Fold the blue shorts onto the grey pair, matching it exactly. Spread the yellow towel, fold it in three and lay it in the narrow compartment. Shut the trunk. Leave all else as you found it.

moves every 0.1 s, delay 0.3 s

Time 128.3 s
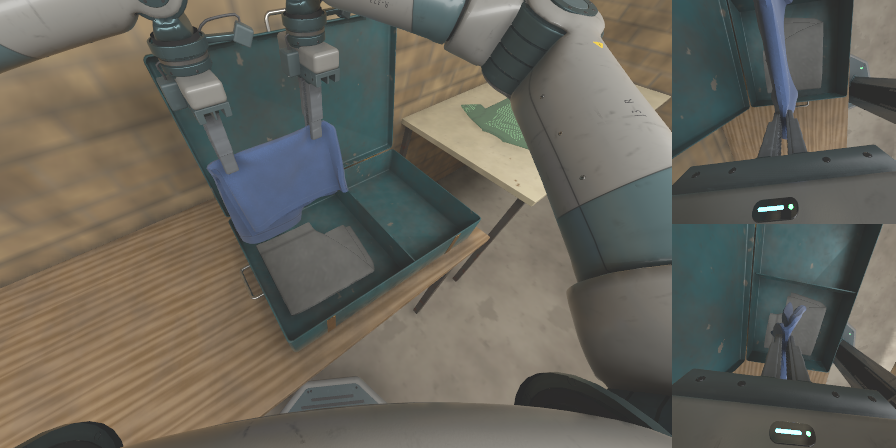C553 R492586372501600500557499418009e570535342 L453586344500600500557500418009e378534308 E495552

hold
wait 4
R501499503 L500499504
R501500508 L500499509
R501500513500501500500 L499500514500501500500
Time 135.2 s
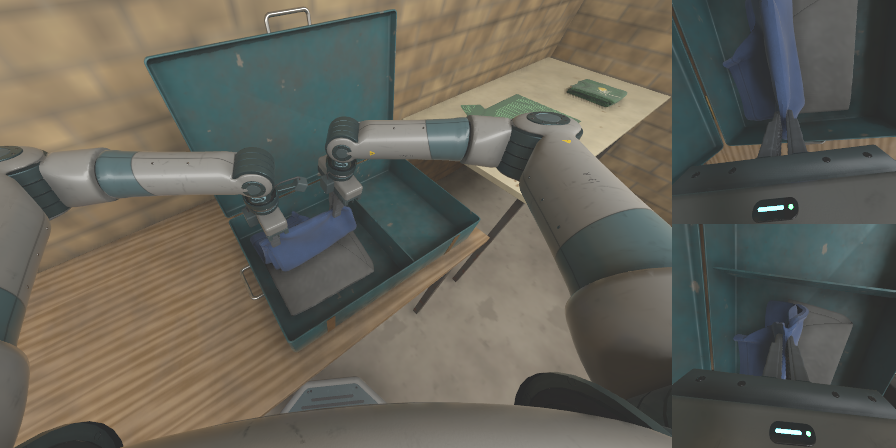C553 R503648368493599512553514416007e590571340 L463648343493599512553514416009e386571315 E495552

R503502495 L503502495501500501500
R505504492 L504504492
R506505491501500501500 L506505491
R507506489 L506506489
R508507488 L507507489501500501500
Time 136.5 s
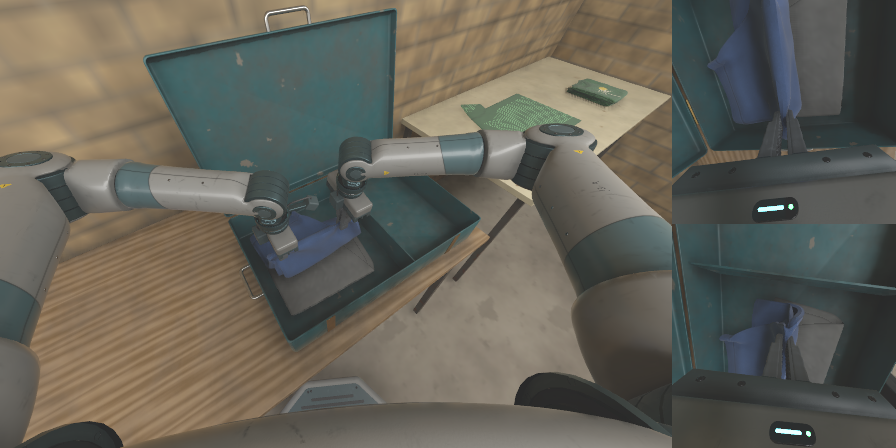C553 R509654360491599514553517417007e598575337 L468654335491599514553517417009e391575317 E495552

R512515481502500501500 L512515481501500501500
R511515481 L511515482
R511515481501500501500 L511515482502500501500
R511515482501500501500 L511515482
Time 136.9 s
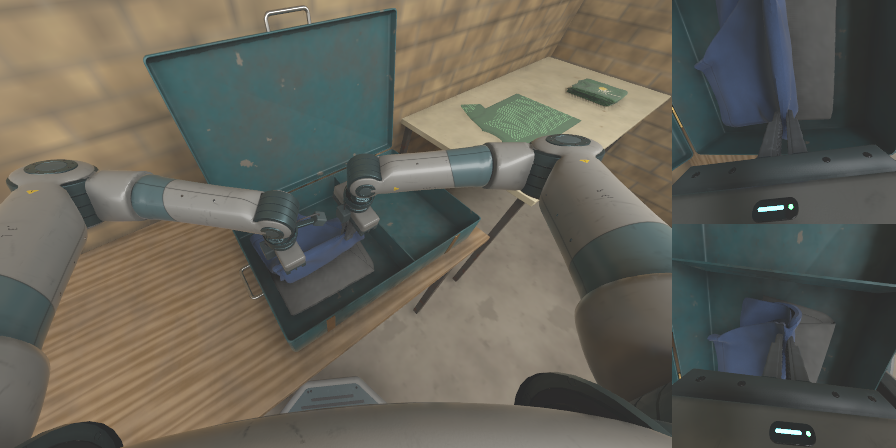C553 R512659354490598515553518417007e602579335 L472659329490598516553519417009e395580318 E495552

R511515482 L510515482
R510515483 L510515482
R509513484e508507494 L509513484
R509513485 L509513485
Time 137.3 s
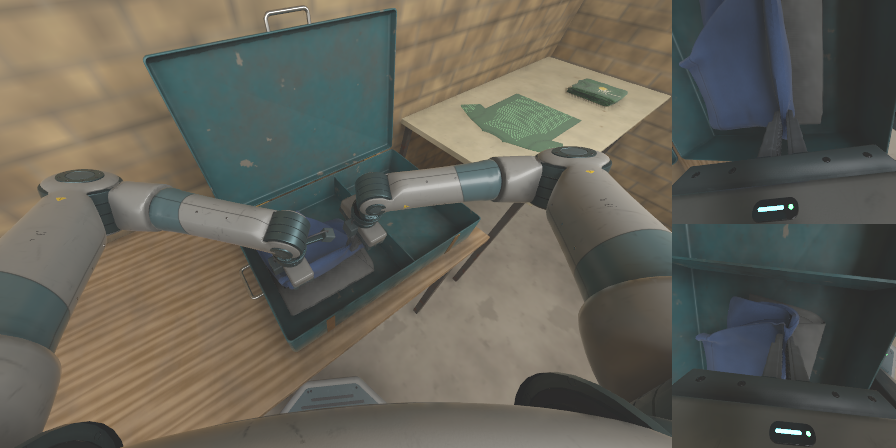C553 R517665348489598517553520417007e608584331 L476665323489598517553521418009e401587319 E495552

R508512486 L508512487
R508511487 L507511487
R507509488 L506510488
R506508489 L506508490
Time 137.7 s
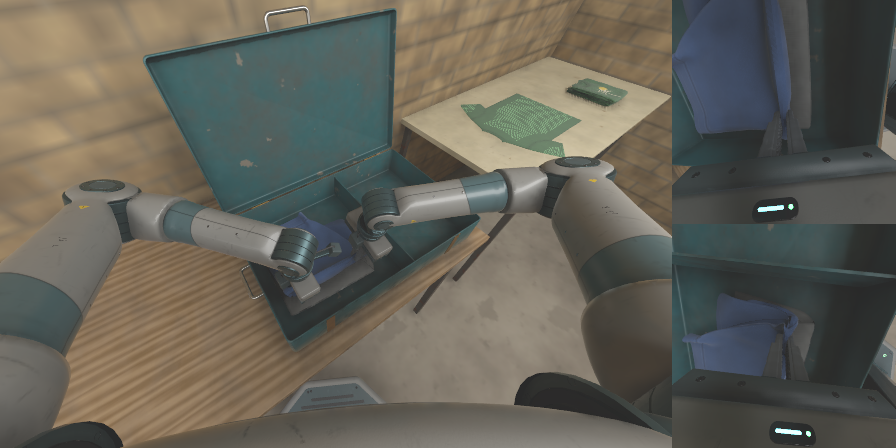C553 R519669343489598517553521417007e610586329 L479669319489598518553521418009e404591319 E495552

R505507491 L505507491
R504505493 L504505493
R503503495 L502503495
hold
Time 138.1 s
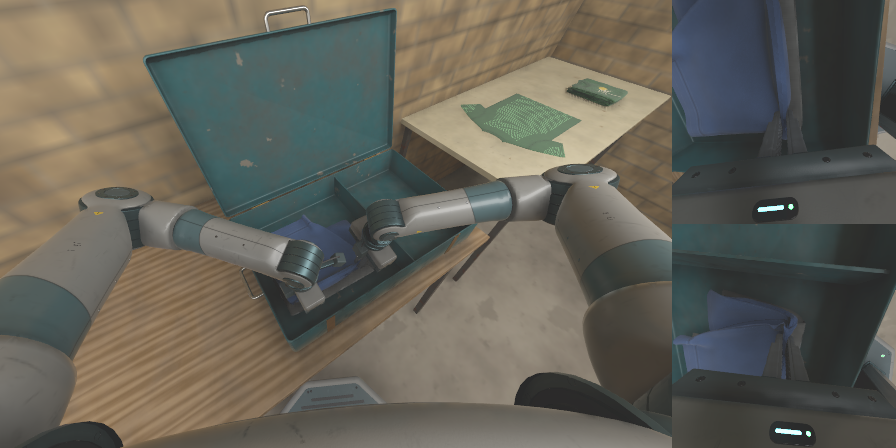C553 R522673340488598517552521417007e612588327 L481673315489598518553521418009e406595319 E495552

hold
hold
hold
R500500497 L499500496
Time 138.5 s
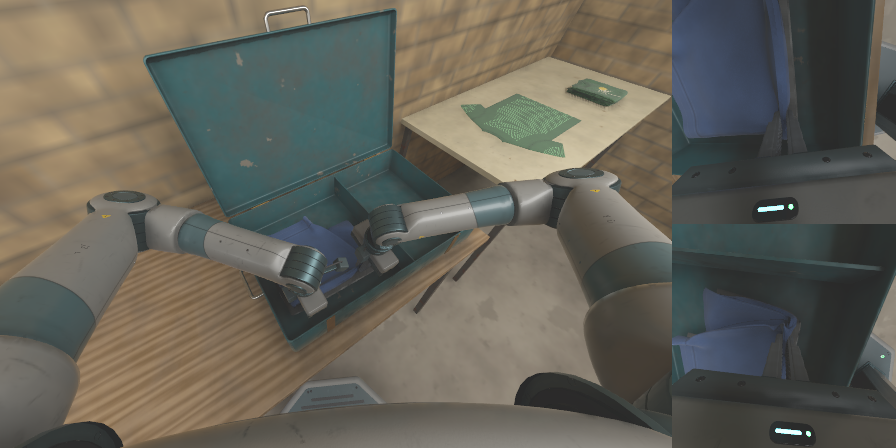C553 R523674338488598517553521418007e613589326 L482675313489598518553521418009e408597319 E495552

R499500495500500499500 L498499494
R498500493 L498499493
R498500492500500499514 L498499492499501500515
R499500493498500498505 L499500492498501499500
R501500493497500498513 L501500493496501498507
R502499494496500497500 L502499494495500497500
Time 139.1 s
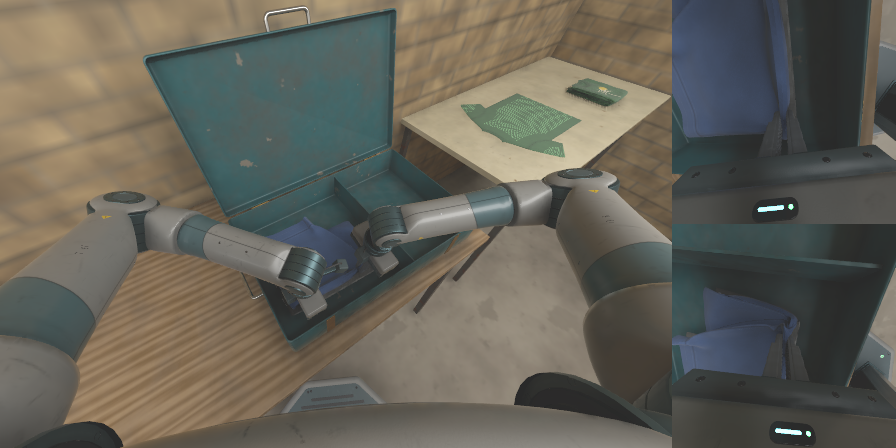C553 R522674337489598518553521418007e613590326 L482674312489598518553521418009e408597318 E495552

R502499494495500497517 L503499495495500497512e494496499
R502498494495500497500 L503499494495500497500e494496499
R503498495495500497500 L503499494495500497500
R504498494496500497500 L503498494495500497500
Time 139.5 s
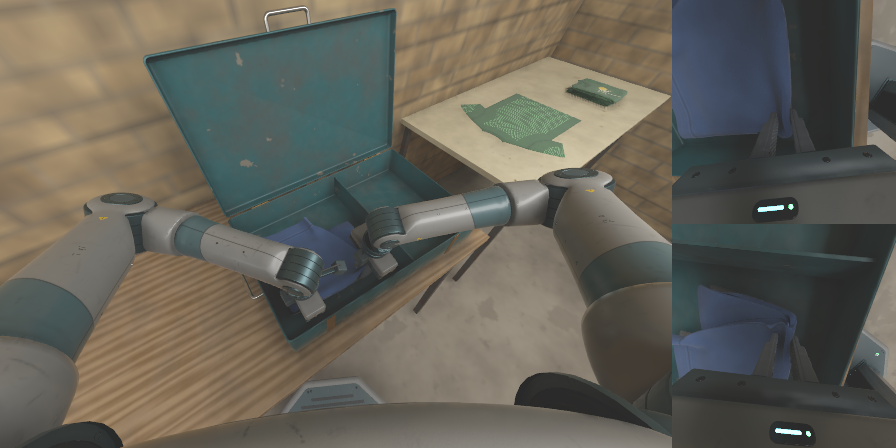C553 R523675335491598515553518417024e612590327 L482675310490598515552517417023e406597318 E495552

R504497493496500497500 L504497493496500497500
R504497493496500497500 L504497493496500497500
R503496493496500497500 L504497492496500497500
R503496493496500497500 L504497493496500497500
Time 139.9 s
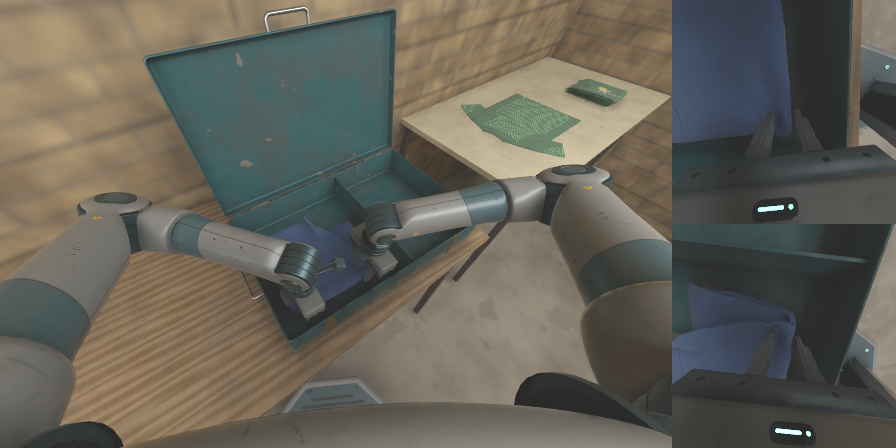C553 R524675333495599509554510416035e610589328 L483674308494600508553510416035e404597317 E495552

R503496493496500497500 L504496493497500498500
R504496493496500498500 L504496493497500498500
R504495493496500498500 L504495493497500498500
R503488495 L502488495497500498500
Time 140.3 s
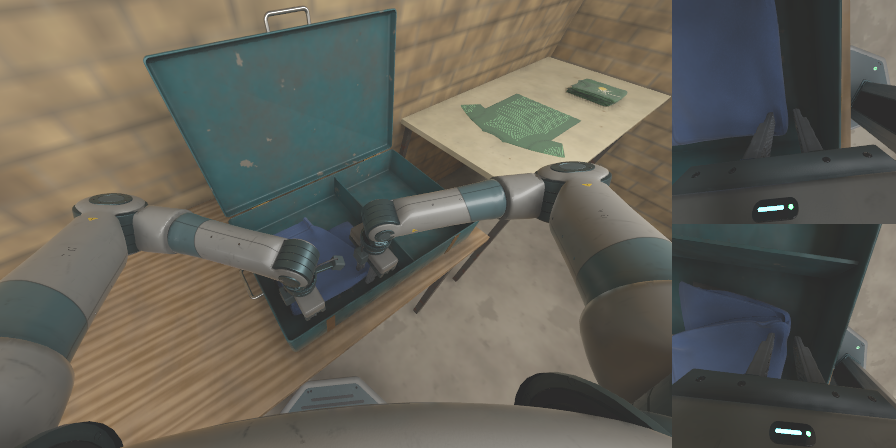C553 R525674331498600505554505416035e609588329 L484674307497600504553505415035e403597317 E495552

R500480498 L500480497
R499474500 L499474500
R498472501 L498472501
R498471501e499481506 L498472502
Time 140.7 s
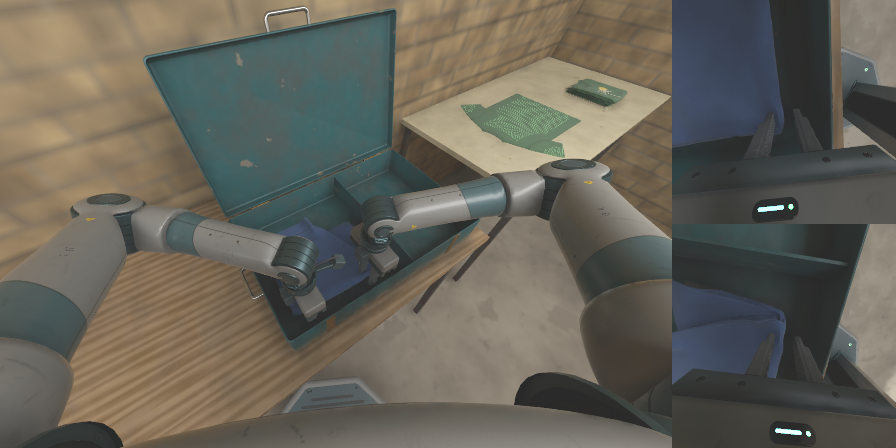C553 R526672329500600500554500416035e609587329 L485672305499600501553501415035e403596317 E495552

R498471501 L498471501
R499471501 L498471502
R498471500 L499471501
R498471501 L499471501
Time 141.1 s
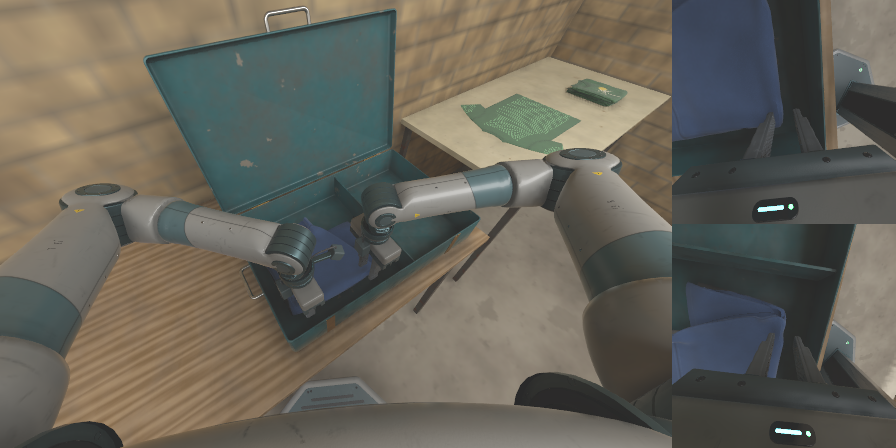C553 R526663330500600500554500416035e609581331 L485663305500600500553500415035e402591319 E495552

R498471501 L499472501
R499471501 L498471501
R498472501 L498473501
R499481500 L499480501
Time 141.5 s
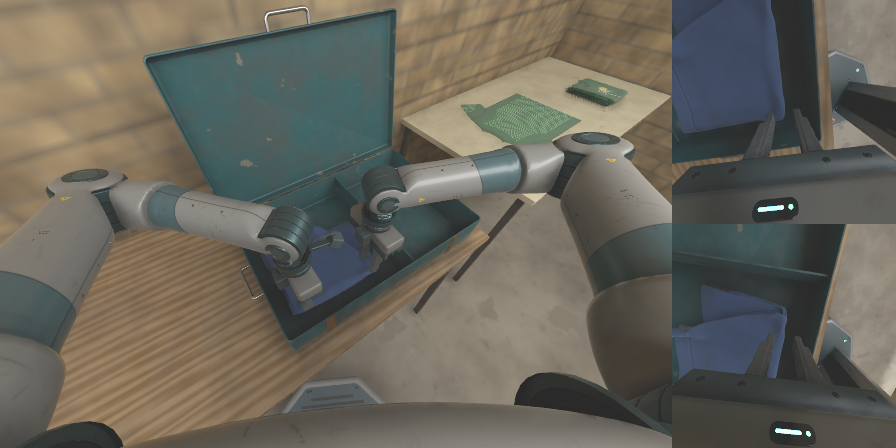C553 R525654331500600500554500416035e609575332 L485654306500600500553500415035e402585321 E495552

hold
R500497499
L500499499
hold
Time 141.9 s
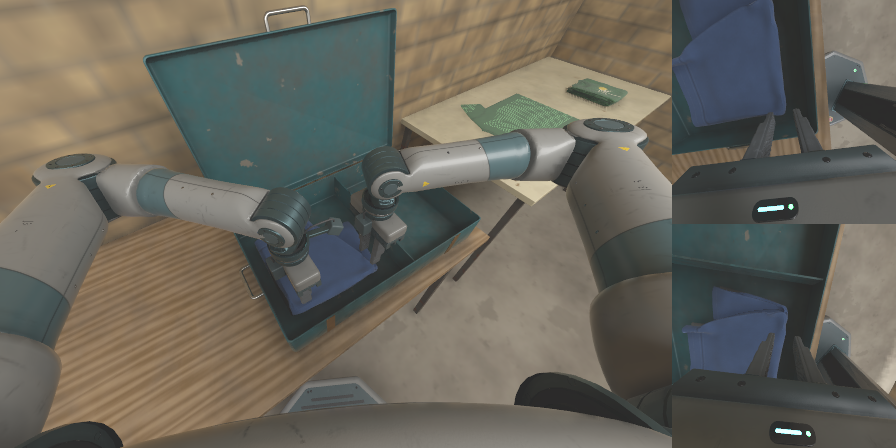C553 R525644331500600500554500416035e609570333 L484644307500600500553500415035e402578322 E495552

hold
R495499502500500500503 L495497501500498500505
R491499506500501500497 L489496504500495500500
R485500510 L483494507500493500500
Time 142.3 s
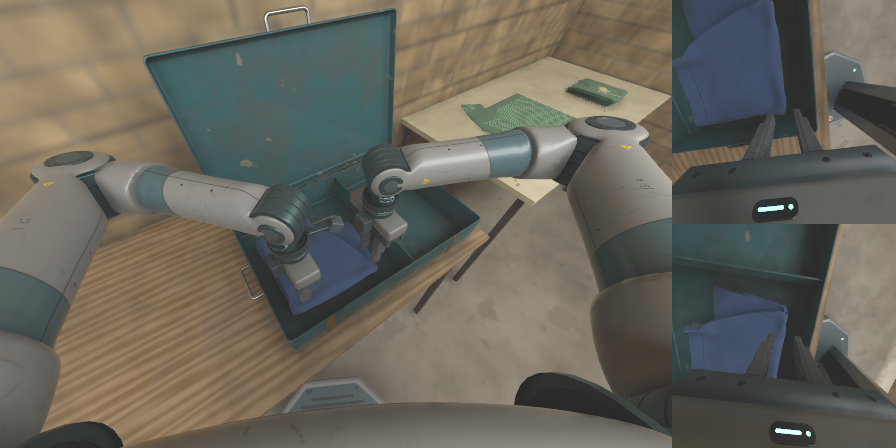C553 R525644331500600500554500416035e609570333 L484644307500600500553500415035e402578322 E495552

R482501513500500500496 L479493508500491500503e476491490
R480502515 L476491509500490500500e472489488
R479502517501500500496 L473490509500489500504e470487486
R477503518 L470490510501488500500e467489483
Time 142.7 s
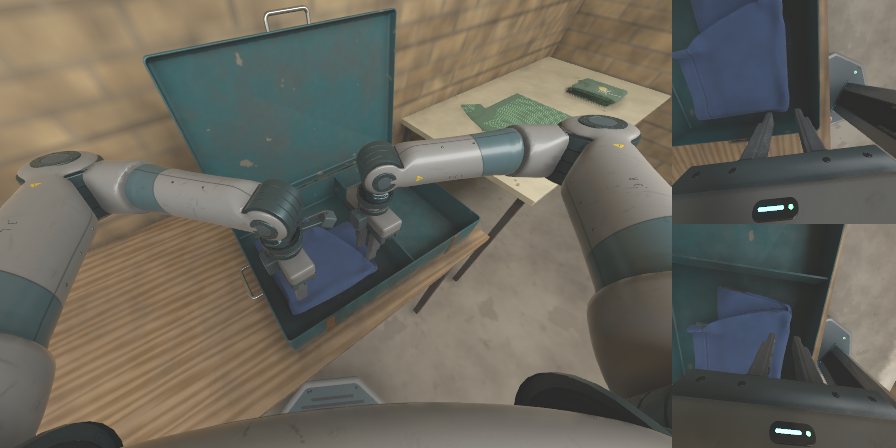C553 R522644334500600500553500415029e607570334 L481643308500600500558500418043e398577321 E495552

R475504520501500500497 L467489511501487500505
R473505522 L464489511500486500500
R472506523500500500496 L462488511500485500505
R471508524 L460488511500484500500
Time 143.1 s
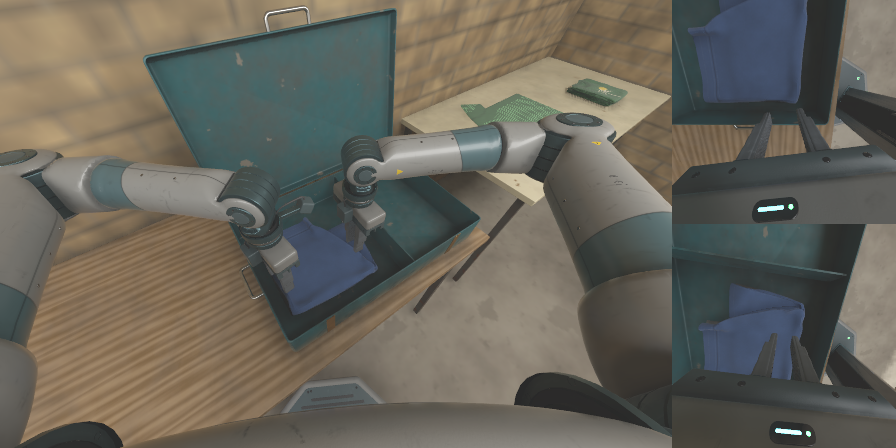C553 R515645340500600500553500415022e600570337 L472640312500600500568500427052e389573317 E495552

R472509525501500500496 L459488511500483501505
R472510526 L457488510500483501500
R472510526 L456488509500484501504
R473511526 L456489508500484500500
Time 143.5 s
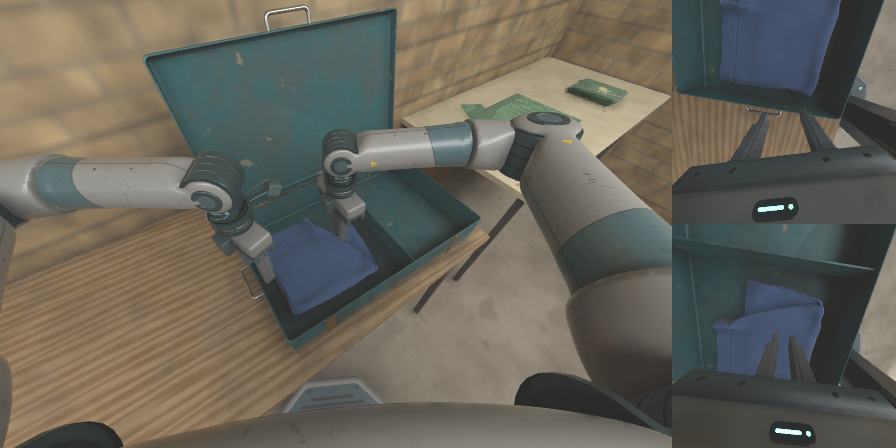C553 R506648348501600499553499415014e591571340 L459636316501600500580500440062e376570308 E495552

R473511526 L456489507500485500504
R475512526 L456490505500485500500
R476513525501500501503 L457490504500486501503
R478514523 L459490503501486501500
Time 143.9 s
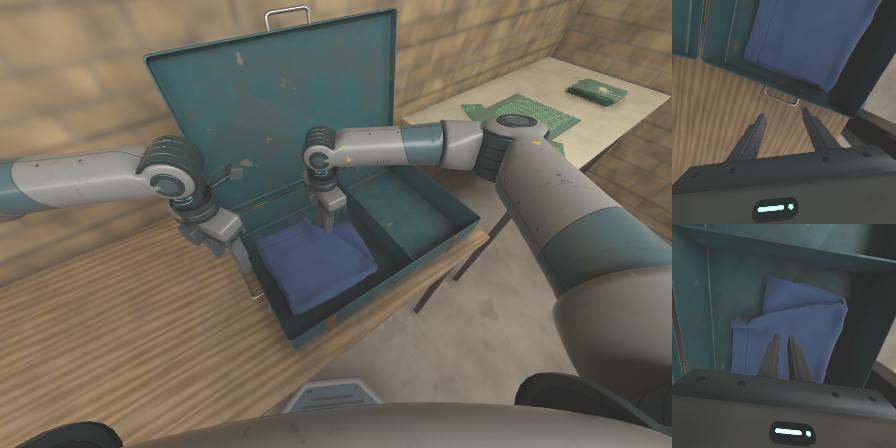C553 R495652358501600500554499416014e577574342 L442632320500600500591500458070e362566294 E495552

R479515522501500501495 L461490503501487501503
R481515520 L463491501500487500500e480491468
R483515519e472506499 L465492500500488500500e483491471
R485514517 L468493499500490500500
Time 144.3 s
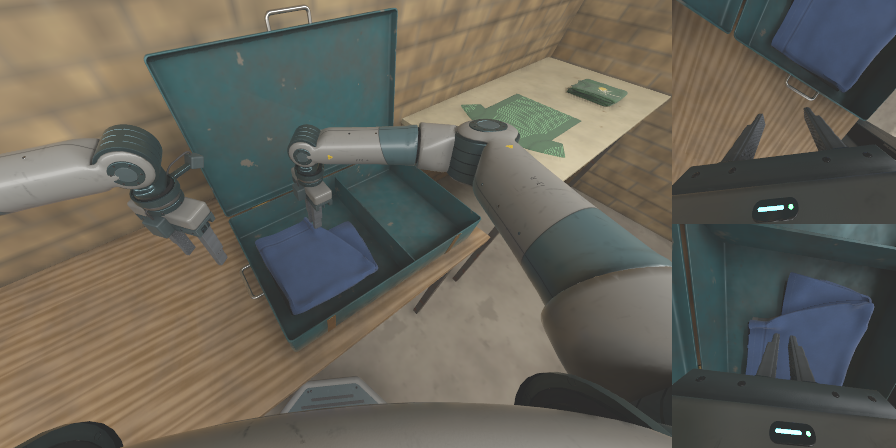C553 R488656365501600500554499416017e570576343 L430629321500600500596500472076e355564285 E495552

R487512516 L471494499500491501504
R489511513 L475495499500492501500
R492509510 L480496499500493501500
R495506506 L488497499
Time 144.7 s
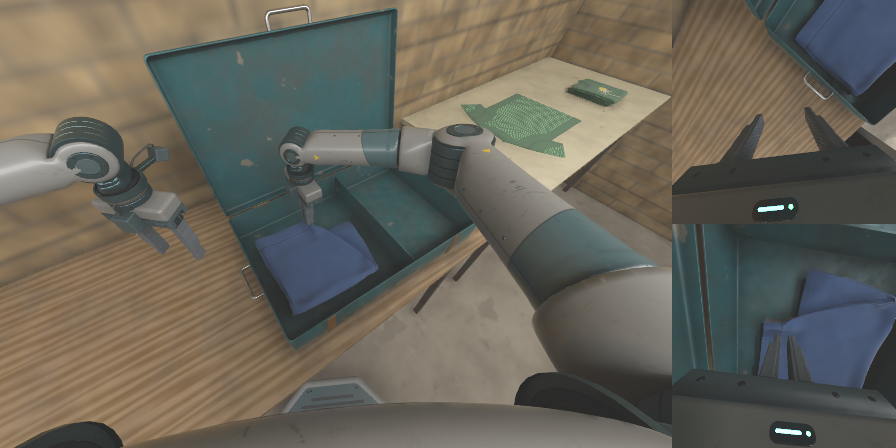C553 R481662373500600500553500416012e559579342 L417627321501600500599500486080e348560272 E495552

L494498499
hold
R501499500500500500500
hold
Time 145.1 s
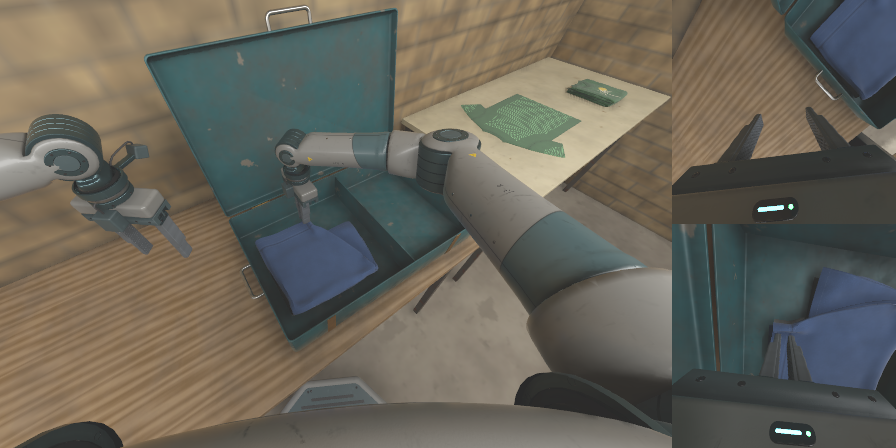C553 R479665375500600500553500415012e556580342 L411626321500600500600500492080e346560268 E495552

hold
hold
hold
hold
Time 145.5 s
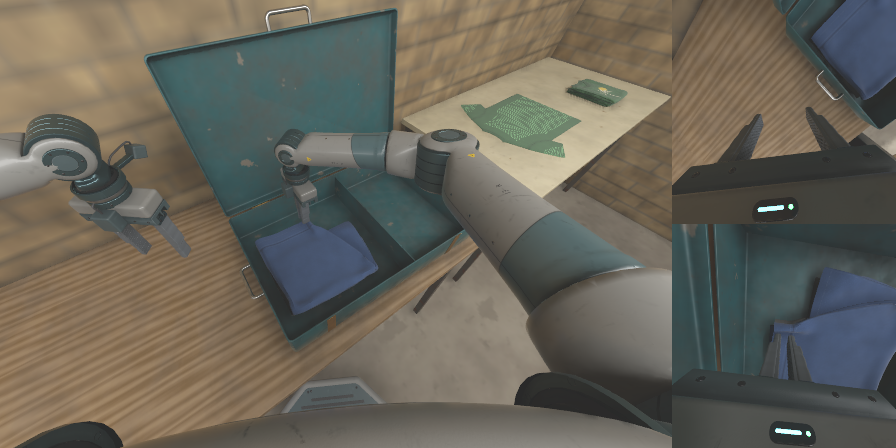C553 R479665376500600500553500416012e555580341 L411626321500600500600500492080e346560267 E495552

R502498499 L503498499
hold
hold
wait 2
R501500499
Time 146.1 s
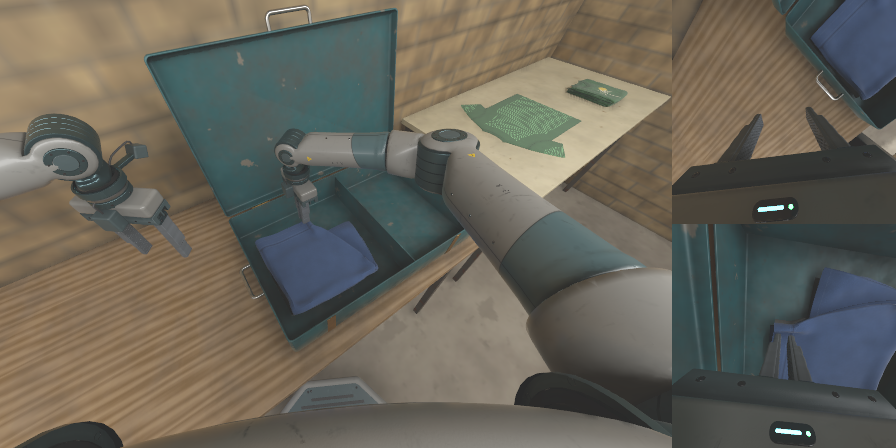C553 R479665376500600500553500415012e555580341 L411626321500600500600500492080e346560268 E495552

R502503500
R503505500
R503506501
R503506501
R503506501
R503506501
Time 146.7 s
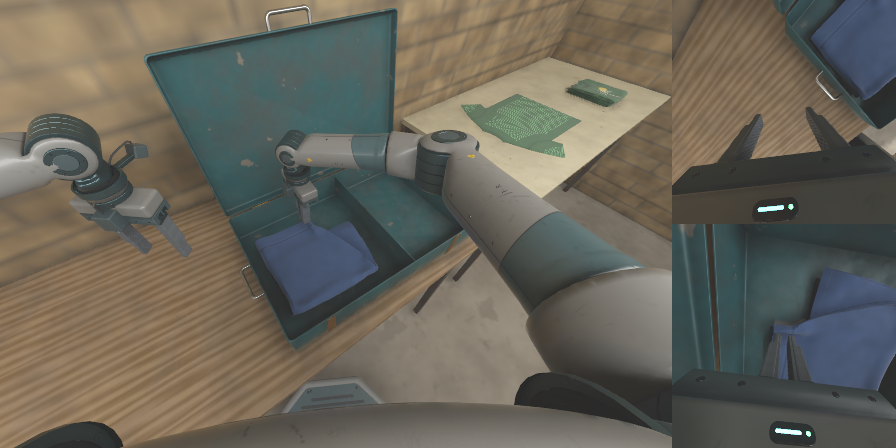C553 R479666376500600500554500416012e555581341 L411626321500600500600500492080e346560268 E495552

R503506501
R503506501
R503506500
R503505500
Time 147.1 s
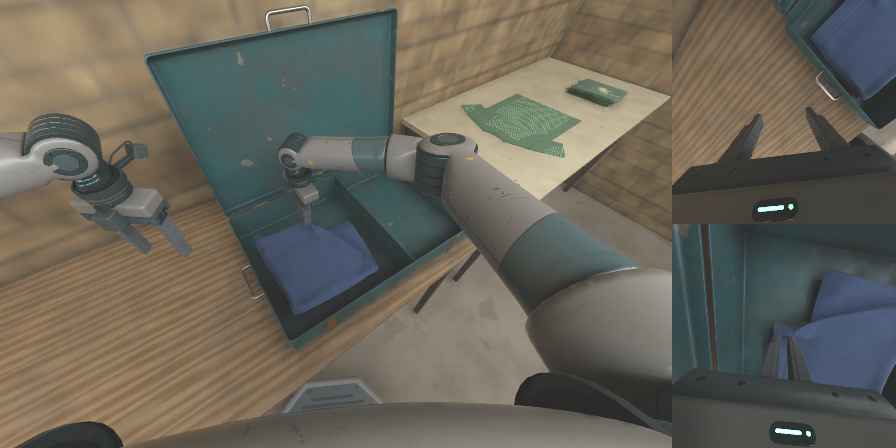C553 R480669377500600500553500415012e555582341 L411626321500600500600500492080e346560268 E495552

R503505501
R503506501
R503506501
R503506500
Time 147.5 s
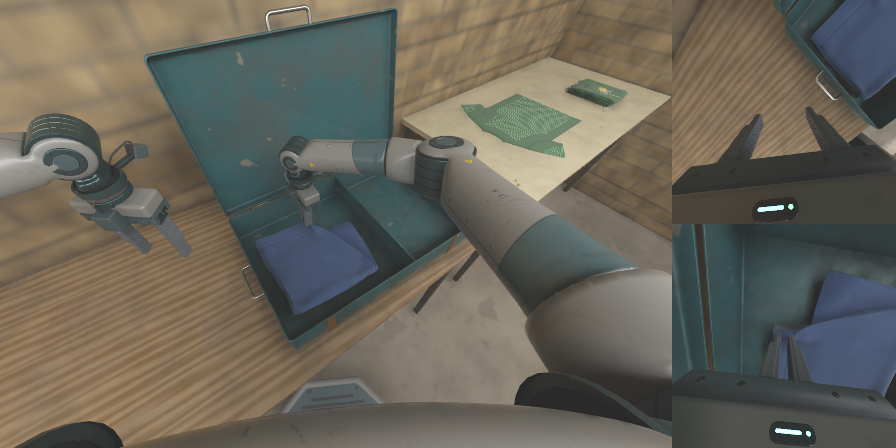C553 R481671377500600500553500416012e555583341 L411626321500600500600500492080e346560268 E495552

R504505501
R504505501
R504505501
R504506501
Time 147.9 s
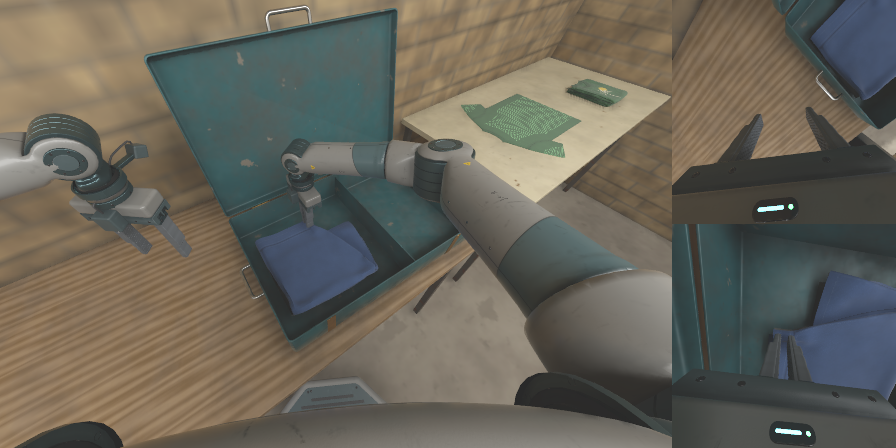C553 R481673378500600500553500416012e555584340 L411626321500600500600500492080e346560268 E495552

R504506500
R504506500
R501499499
hold
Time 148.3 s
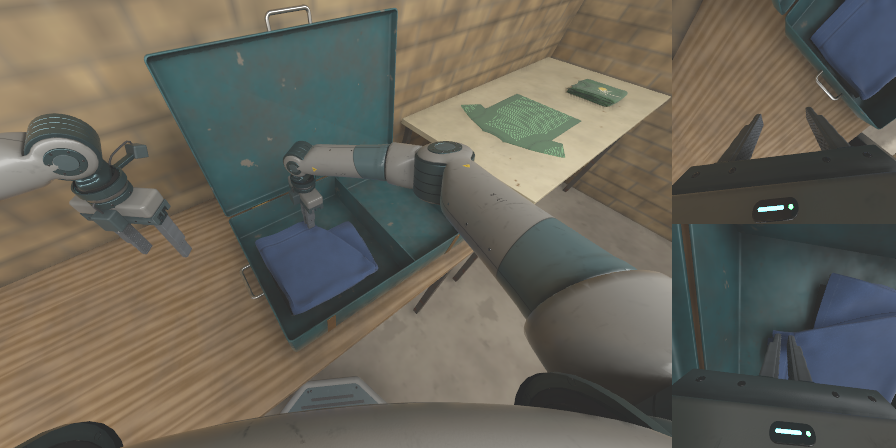C553 R482675378500600500553500415012e555585340 L411626321500600500600500492080e346560268 E495552

hold
hold
hold
hold
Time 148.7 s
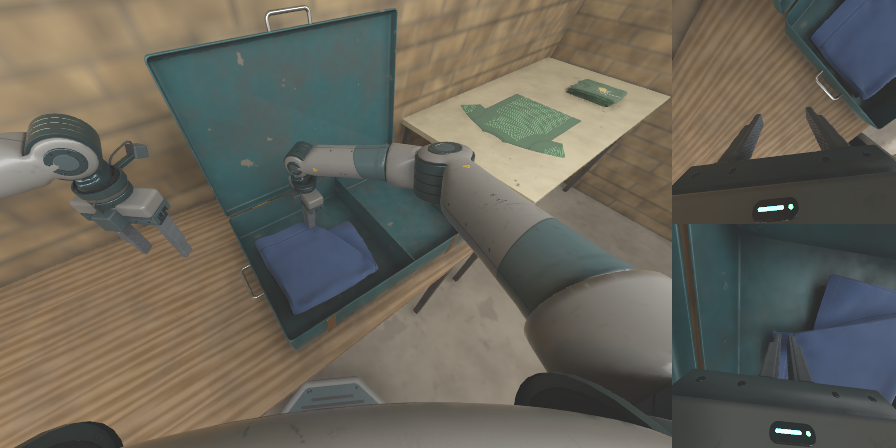C553 R482675379500600500553500415012e555586340 L411626322500600500600500492080e346560268 E495552

R501498498
R501492498500500501505
R501484499500500501504
R501476499
R501471498500500500504
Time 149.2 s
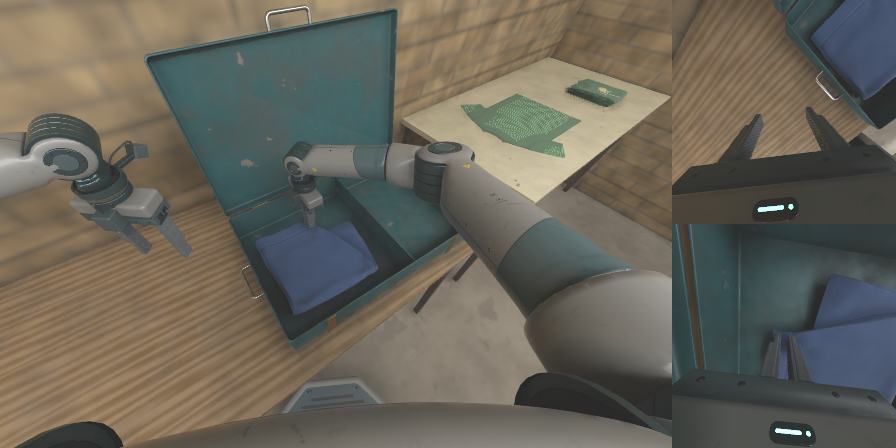C553 R482675378500600500553500415016e555586340 L411626321500600500600500492080e346560268 E495552

R502468497
R503466497500499500505
R506464496500495501500
R509463494500490501506
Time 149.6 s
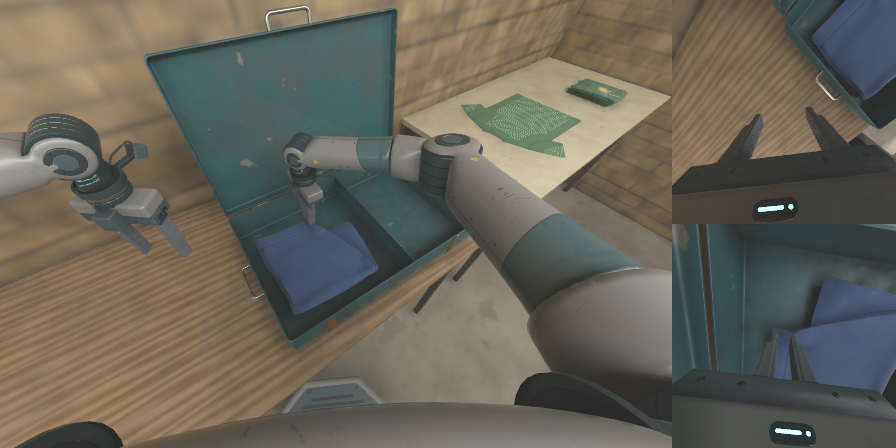C553 R482666378500600500553500415020e558581341 L411626321500600500600500492080e346560268 E495552

R514462491500486500500
R520461488499483500507
R527461484499482500500
R533461481499482500507
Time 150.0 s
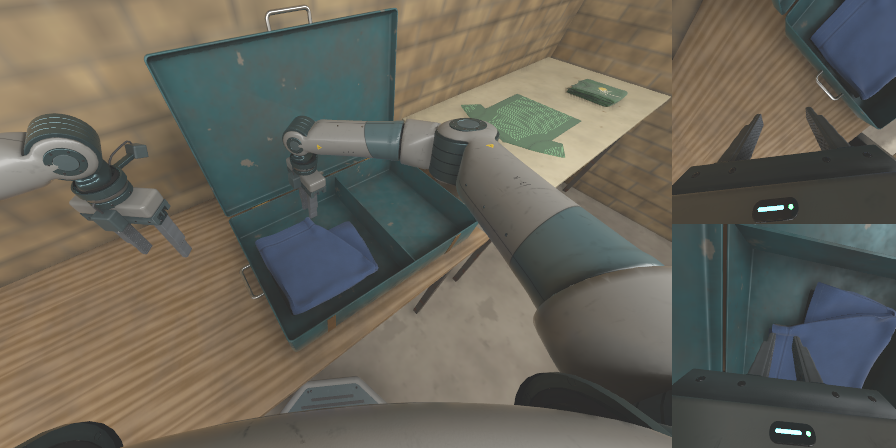C553 R485654377499600501561501421031e563574343 L411626321500600500600500492080e346560268 E495552

R538463479500482500500
R541466478500481499507
R542471477500481499500
R541475477499480499506
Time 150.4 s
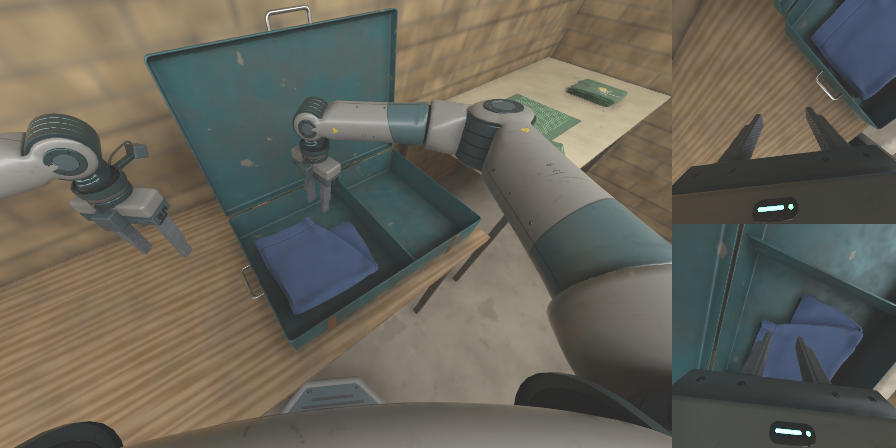C553 R493643372499600500574501433045e572568344 L411626321500600500600500492080e346560268 E495552

R540478478499481500500
R540481478499481500506
R541483478499482500500
R541484477499482499505
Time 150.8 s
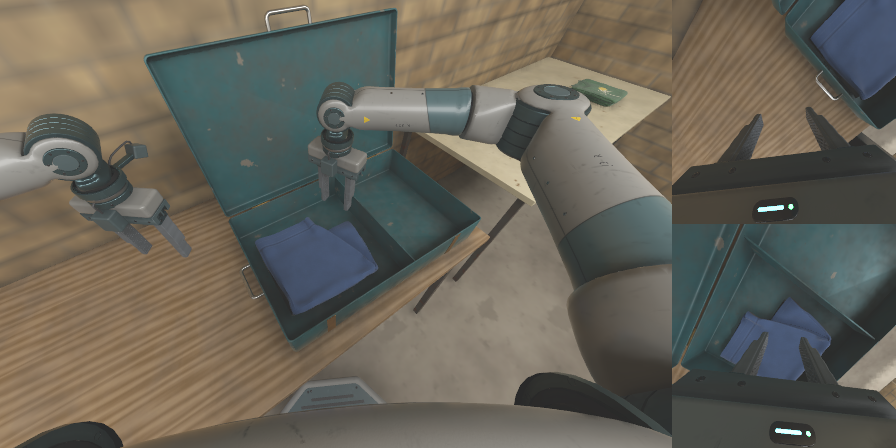C553 R506634365499600501587501452058e587562342 L411626321500600500600500492080e346560268 E495552

R541486478499483499500
R539488478500484499505
R538490480500485500500
R536492480500486500503
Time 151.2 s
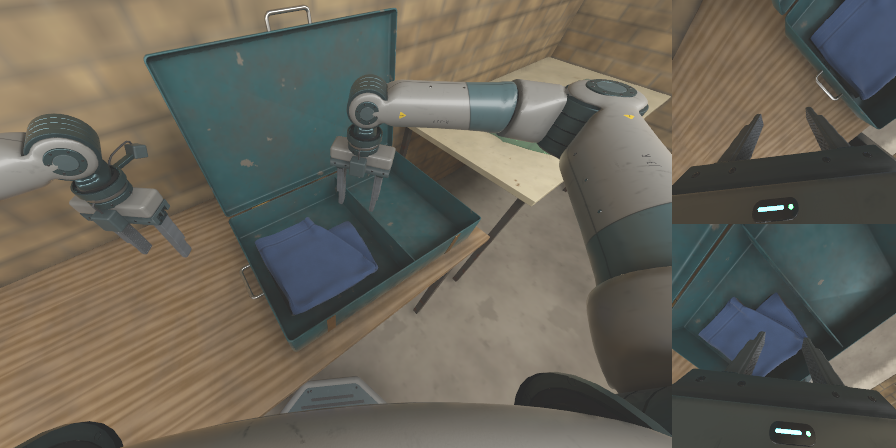C553 R519628358499600501596501471069e601558338 L411626321500600500600500492080e345560268 E495552

R533494482499488500500
R530496483499489500503
R526497486499491499500
R523498488500492499500
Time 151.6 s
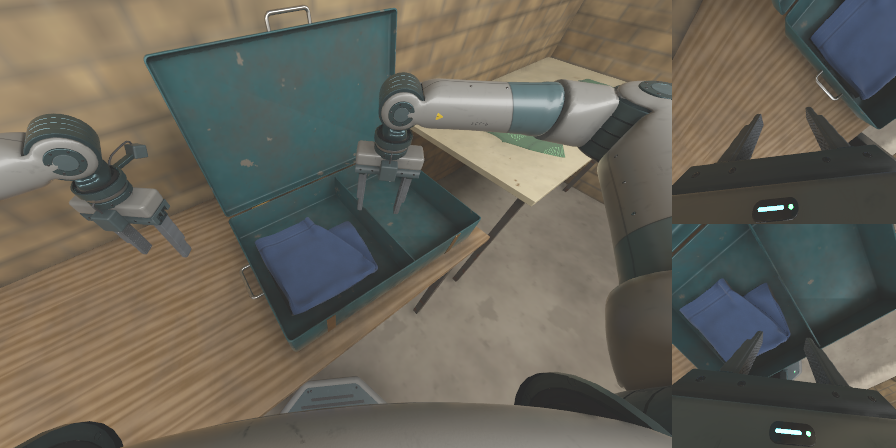C553 R532625352499600501599501488077e614556332 L411626322500600500600500492080e345560268 E495552

R515499491
hold
hold
hold
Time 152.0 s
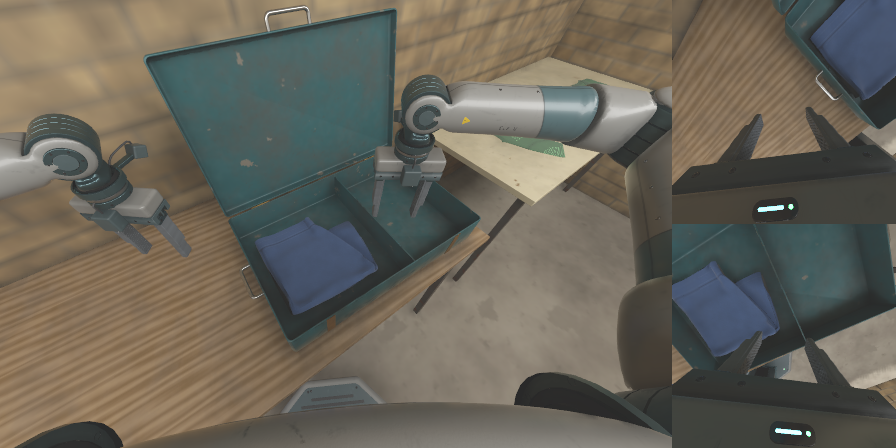C553 R541624347499600500600501500080e624556327 L411626322500600500600500492080e345560268 E495552

hold
hold
R501499499
B499504502
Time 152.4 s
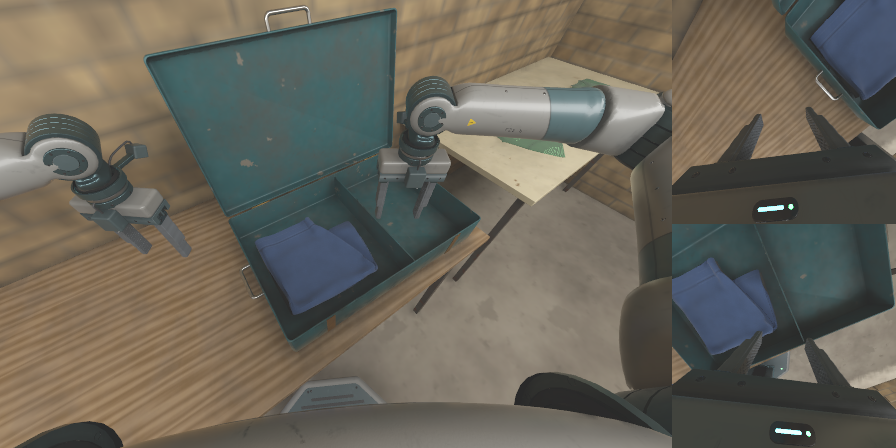C553 R541624346500600500600500500080e624556326 L411626322500600500600500492080e345560268 E495552

B496510506
B493518510
B490525514
B487533518
B485539522
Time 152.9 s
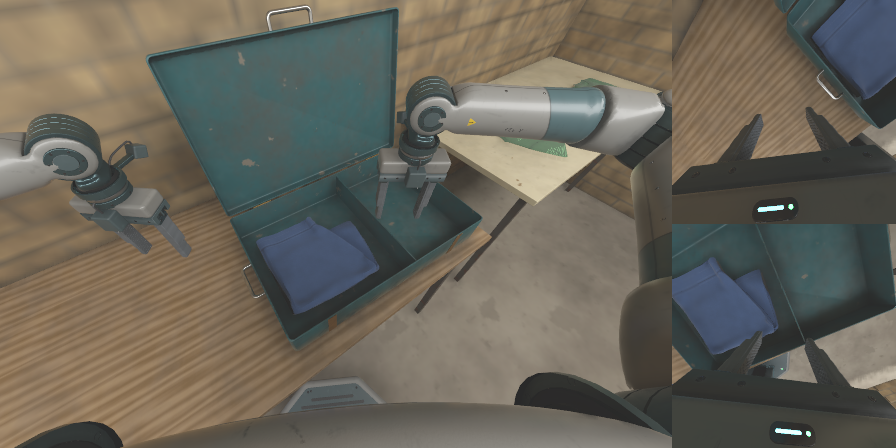C553 R541624346499600500600501500080e623556326 L410626321499600500600501492080e344560267 E495552

B482545526
B480550529
B478555532
B476559534
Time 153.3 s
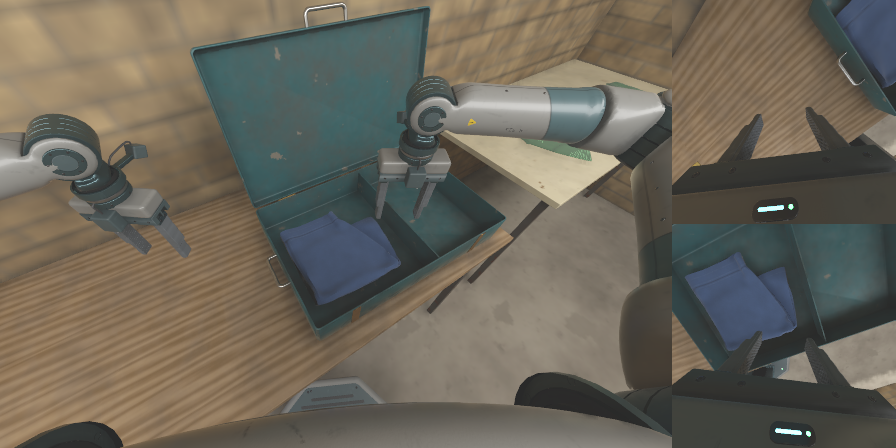C553 R541624346499600500600501500080e623556326 L411626321499600500600501492080e345560267 E495552

B474563536
B473565538
B472567539
B472568540
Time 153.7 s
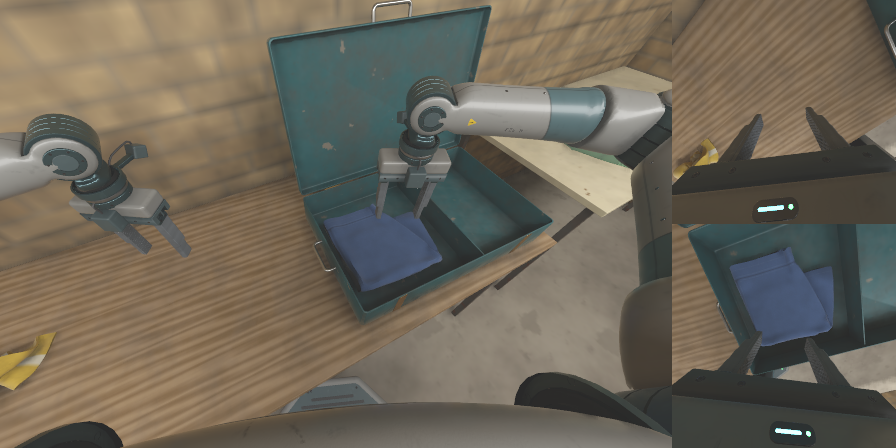C553 R541624346500600500600500500080e619556326 L411626321500600500600500492080e341560263 E495552

B472569540
B472568540
B472567539
B473565537
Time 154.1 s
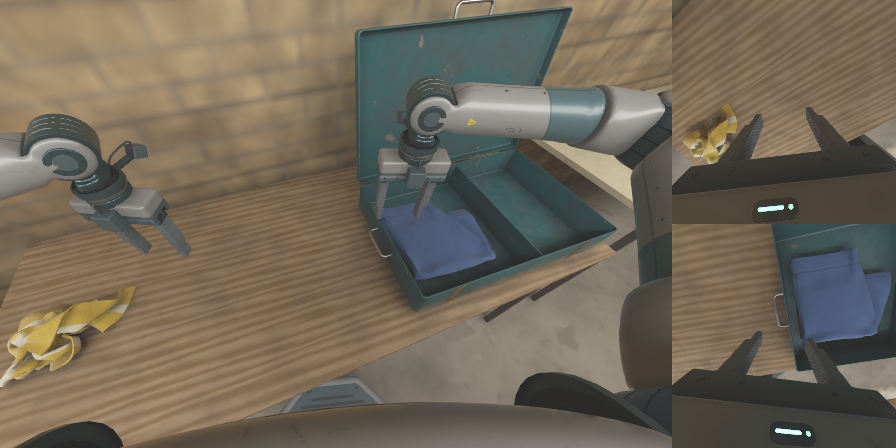C553 R541624346500600500600500500080e619556326 L411626321500600500600500492080e341560263 E495552

B475562535
B476558533
B478554531
B480549528
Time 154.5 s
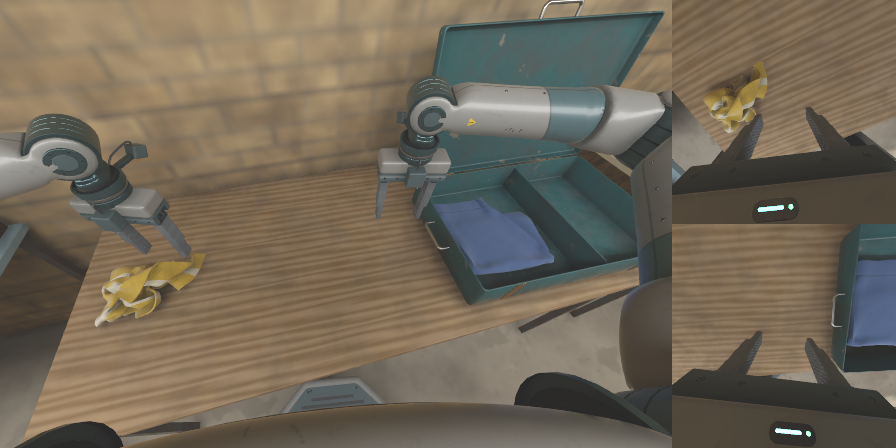C553 R541624346500600500600500500080e624556326 L411626321500600500600500492080e346560267 E495552

B483543525
B486536522
B489530518
B491523513
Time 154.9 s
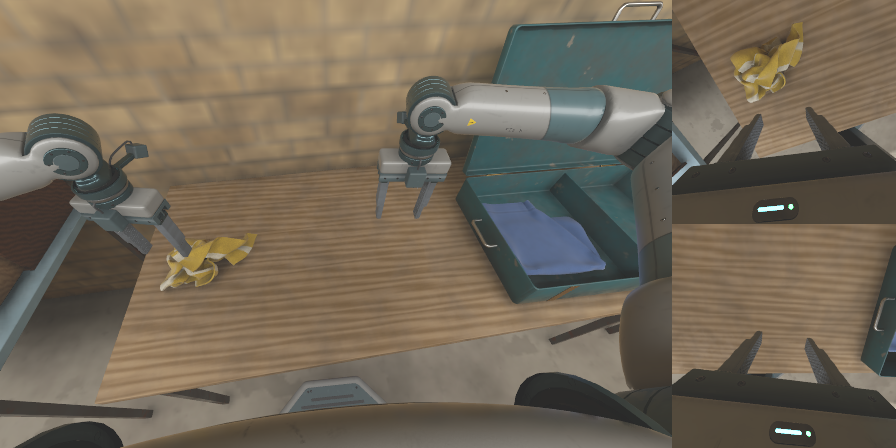C553 R542624347500600500600500500080e622556326 L411626322500600500600500492080e344560266 E495552

B494516508
B497508505
hold
hold
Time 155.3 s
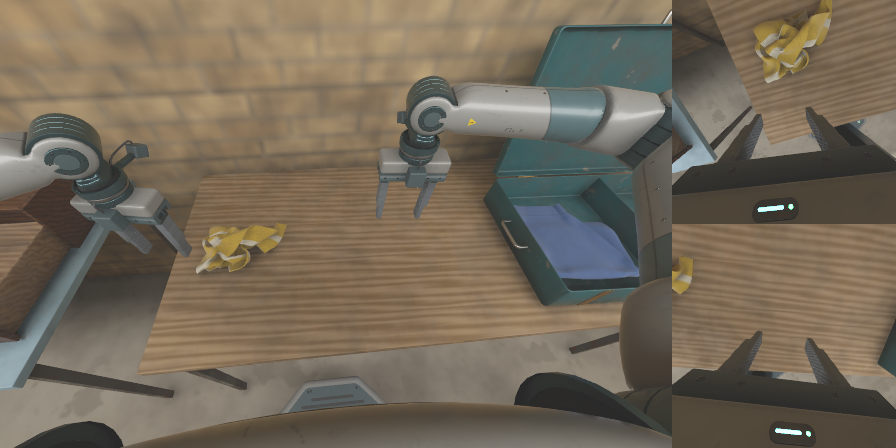C553 R542624347500600500600500500080e624556326 L412626322500600500600500492080e346560268 E495552

hold
hold
hold
hold
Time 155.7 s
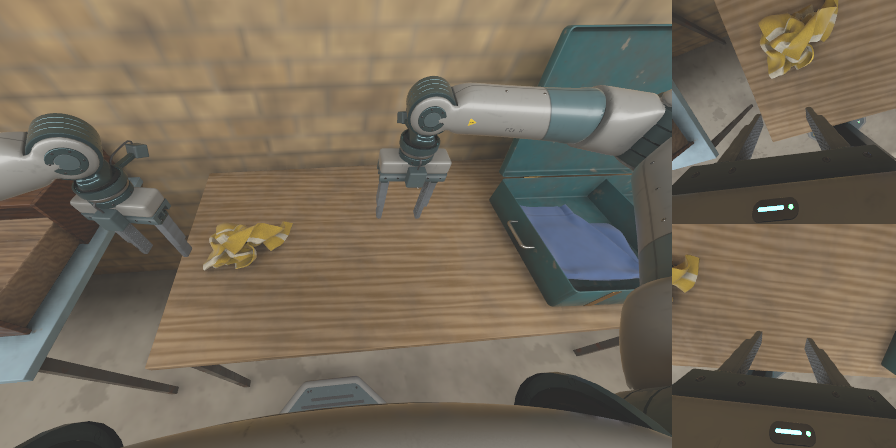C553 R541624347500600500600500500080e624556326 L411626322500600500600500492080e346560268 E495552

hold
hold
E503501
E520504
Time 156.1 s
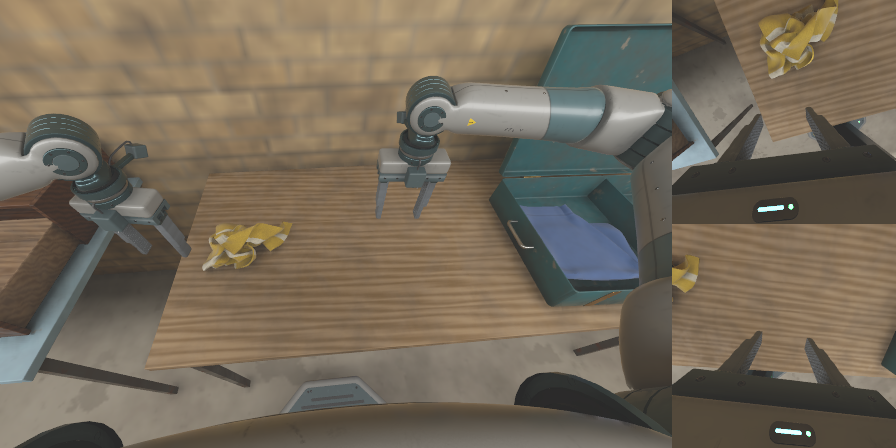C553 R541624347500600500600500500080e624556326 L411626322500600500600500492080e346560268 E495552

E544509
E561512
E557511
hold
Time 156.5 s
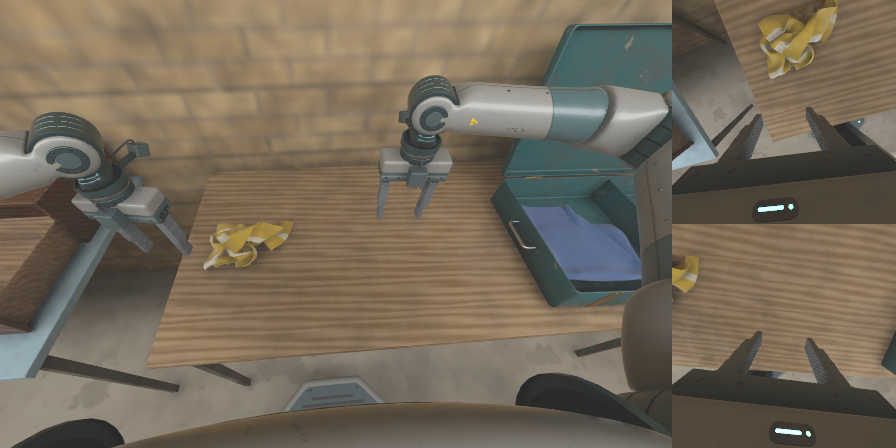C553 R543624346500600500600500498080e626556324 L413626323500600500600500490080e346560271 E496552

hold
hold
hold
hold
